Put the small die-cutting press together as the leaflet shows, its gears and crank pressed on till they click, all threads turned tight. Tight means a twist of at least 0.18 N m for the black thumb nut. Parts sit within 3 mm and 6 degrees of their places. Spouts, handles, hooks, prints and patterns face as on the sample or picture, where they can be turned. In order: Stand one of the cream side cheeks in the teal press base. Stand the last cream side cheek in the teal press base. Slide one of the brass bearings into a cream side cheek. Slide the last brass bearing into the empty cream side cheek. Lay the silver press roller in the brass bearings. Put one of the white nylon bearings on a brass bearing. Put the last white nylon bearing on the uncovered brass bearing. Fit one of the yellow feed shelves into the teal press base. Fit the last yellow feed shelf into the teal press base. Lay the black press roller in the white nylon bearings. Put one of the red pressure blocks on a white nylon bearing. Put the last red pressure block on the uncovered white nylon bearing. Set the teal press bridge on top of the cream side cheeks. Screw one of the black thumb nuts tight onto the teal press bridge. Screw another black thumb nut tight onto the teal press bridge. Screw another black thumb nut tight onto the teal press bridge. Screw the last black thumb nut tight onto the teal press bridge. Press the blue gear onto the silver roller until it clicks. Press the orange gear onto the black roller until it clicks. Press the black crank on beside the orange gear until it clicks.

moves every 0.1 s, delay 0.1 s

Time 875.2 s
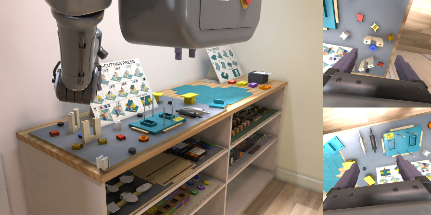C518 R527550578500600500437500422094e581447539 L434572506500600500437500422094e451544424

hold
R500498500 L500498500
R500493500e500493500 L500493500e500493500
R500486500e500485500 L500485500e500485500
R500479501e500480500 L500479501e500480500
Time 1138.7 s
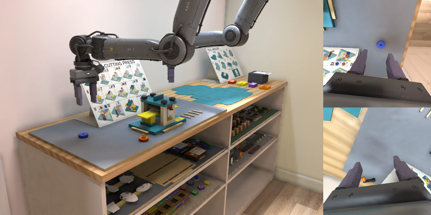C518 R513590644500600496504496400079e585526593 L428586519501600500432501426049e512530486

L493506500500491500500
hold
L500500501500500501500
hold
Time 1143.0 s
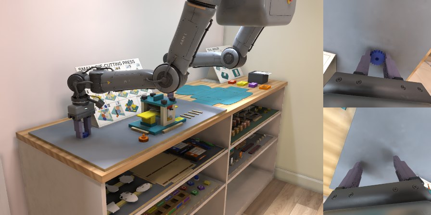C518 R513614644500600496503496400079e585551592 L425618518501600500447501415034e509553489

R505490460501510502460 L528469507508491508500
R507488454501512502460 L538471509510488512500
R506487452501512503460 L542474510511487515500
R506487452501512503461 L545478509510488516500
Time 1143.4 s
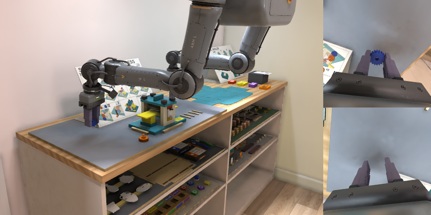C518 R515611630497600497491497400039e593556580 L433607520491599508455503411034e525558484

R506487452501513503500 L545480509507491518500
R505487452501513503500 L543481510506497526500
R506487452501512502500 L543481510505503534500
R507488453502512502500 L546479511504509536500
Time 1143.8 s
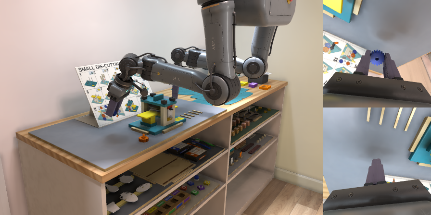C518 R517604606491600501470498405000e605558571 L454597525457589517467503406034e551557467

R506488453502512502500 L547478512503513535500e542471447
R505489452502513503500 L547478512503515531500e528470448
R505493452501513503500 L549479512505517525500e517471452
R505501453501512502500 L551480514508516519500e510472457
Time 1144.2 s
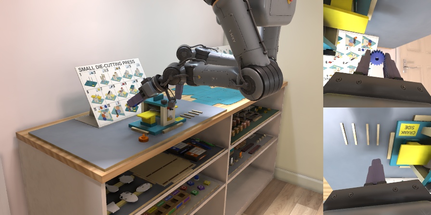C518 R520599588489599505455500411000e616559575 L472589529426561529456489411034e570546445

R505510456502511502500 L552481513512514515500e505475464
R504524469501509501500 L552485513516511513500
R503534482500505500500 L551490512519508511500
R501530492500502500500 L549499511521505511500
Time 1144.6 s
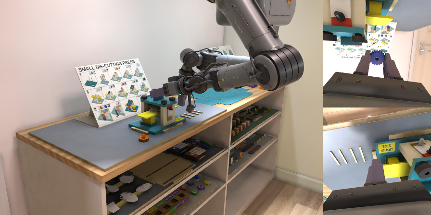C518 R523603567487599511439500421000e617558585 L497579535422531554441488420034e574535429

R500521498 L544511509520502511500
R499513501 L529528506513501508500
R499509501 L514542503506501505500
R499508500 L504549501502501503500
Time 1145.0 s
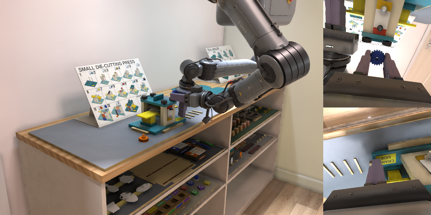C518 R524613565487599511437501422000e617558586 L514582539422505562438500422034e577535433

R501508499 L501548501
R503510498 L500538500
R504512497500500500500 L499525499
R504513497 L500512499
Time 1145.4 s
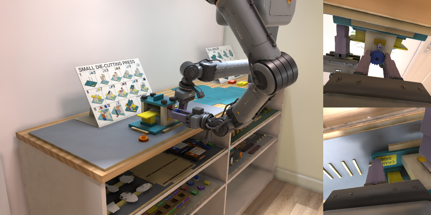C518 R523615565487599511437500422000e617558586 L516604539422499563437500422034e576542445

hold
hold
hold
hold
L501500497
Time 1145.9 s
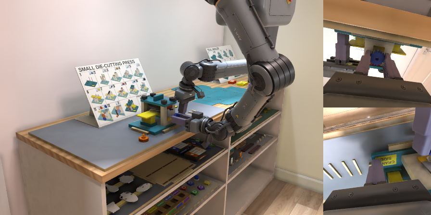C518 R523615565486598511437500422000e617558586 L516607540422500563437500422034e576543447

L501500496
L501499496
L501499497
hold
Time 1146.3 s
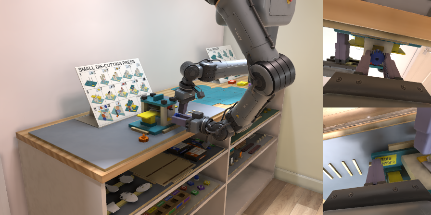C518 R523615565486598511437500422000e617558586 L516607539422500563437500422034e576543446

hold
L498501500
L496502501
L495502501
L496501501
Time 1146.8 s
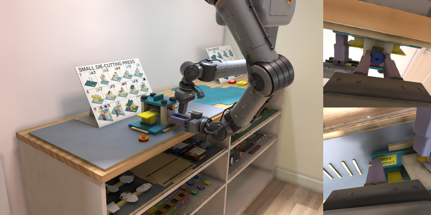C518 R523615565486598511437500422000e617558586 L515607540422500563437500422034e576543447

L497501501
L498500501
hold
hold
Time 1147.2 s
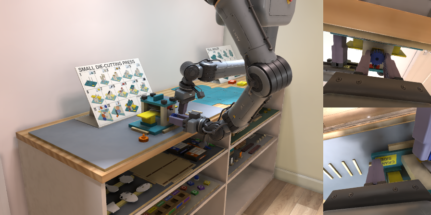C518 R523615565486598511437500422000e617558586 L513607541422500563437500422034e575544448

hold
L499500499
L497500501
L495500503
L494500503
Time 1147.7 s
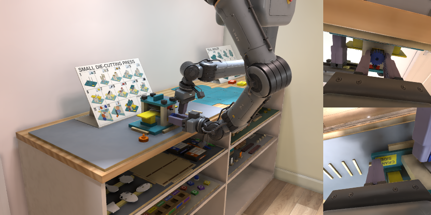C518 R523615565486598511437500422000e617558586 L512607542422500563437500422034e574545448

L494500504
L491499505
L489499507
L488499508
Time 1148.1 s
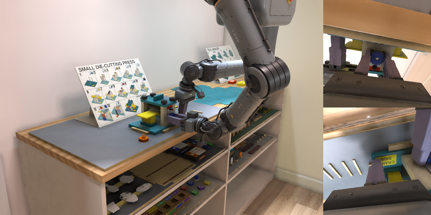C518 R523615565486598511437500422000e617558586 L511607542422500563437500422034e573545448

hold
hold
L491498506
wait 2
L494498504
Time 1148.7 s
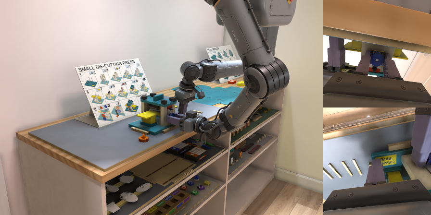C518 R523615565486598511437500422000e617557586 L510607543422501563437500422034e573546449

L497499501
L500499499
L503499496
L505499495
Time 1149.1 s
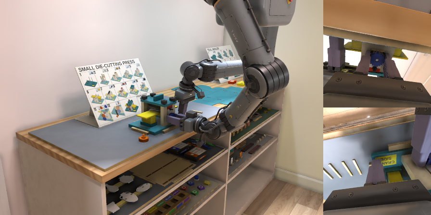C518 R523615565486598511437500422000e617558586 L510607543422501563437500422034e573545449

L505500495
L504500496
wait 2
L503500497
L502500498
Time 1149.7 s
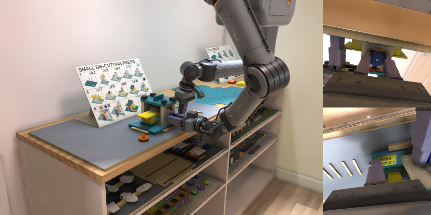C518 R523615565486598511437500422000e617558586 L511607543422501563437500422034e574545448

L501500498
L500500499500500500512
hold
hold
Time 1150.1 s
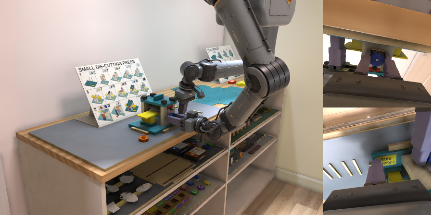C518 R523615565486598511437500422000e617558586 L511607543422501563437500422034e574545448

hold
L500500498
hold
hold
L505501495
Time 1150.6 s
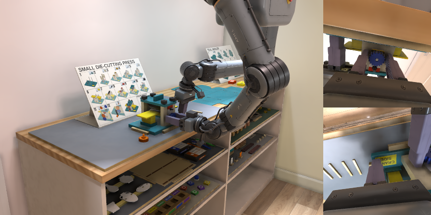C518 R523615565486598511437500422000e617558586 L511607543422500563437500422046e574545448

L510501491
L512501489
L510498490
L506492493
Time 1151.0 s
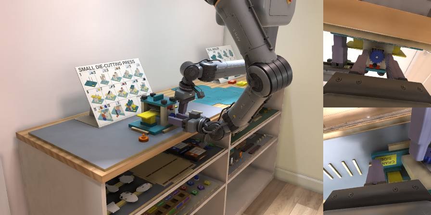C518 R523615565486598511437500422000e617558586 L514607540422500563437500422046e575544447

L502484495499499499503
L495476489495499493500
L490472480489498486500
L485481473483498480500
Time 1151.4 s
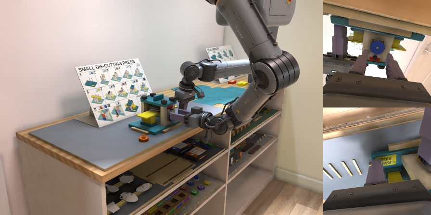C518 R523615565486598511437500422000e617558586 L514601538422506562438501422046e577539440

L483494470480497475500
L480503469480497472500
L479508471480497472500
L478511473479497472500
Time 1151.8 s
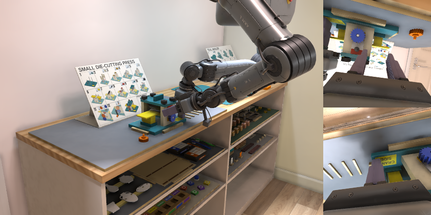C518 R523615565486598511437500422000e617558586 L507596526430549551441501419049e577529425

L478513475479497471500e480520508
L478513479481497471500e471529515
L476513482481497471500e477534531
L473514482480497471500e493541563
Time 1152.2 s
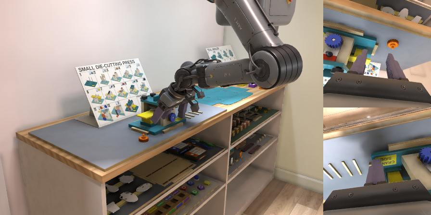C518 R523615565486598511437500422000e617558586 L497601516457586529445501417049e569536428

L474515483481497472500e490542579
L482515489486497477500e478532561
L488513494491498485500e475518533
L495510496495499492500
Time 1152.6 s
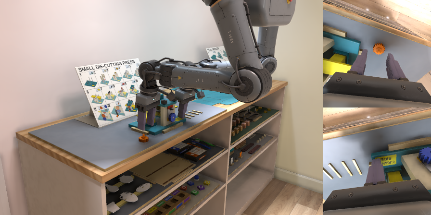C518 R523615565486598511437500422000e617558586 L486607510494600505449501414049e563552454

hold
hold
hold
hold
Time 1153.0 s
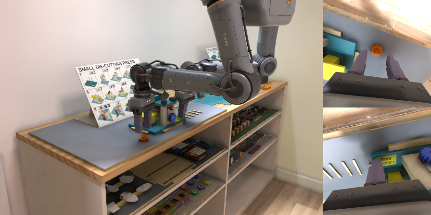C518 R523615565486598511437500422000e617557586 L484609509501600500449501414049e559554458

hold
L501501498
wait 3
L501505499
L501511499500500501500
L501517499
